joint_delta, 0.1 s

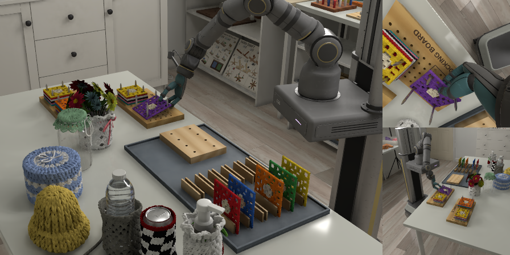R joints 13 48 -26 97 76 43 74, 546 -203 50, 88 30 -37, -36 -10 -93, 2, tips 12 31 104, 17 46 105, 3 47 105. Torso joints 485. Base. Camera 910 1499 828, -24 -86 -45, -97 26 1

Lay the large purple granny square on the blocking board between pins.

R500499500501499500501498t501505498i500497499m500499499 B500500500
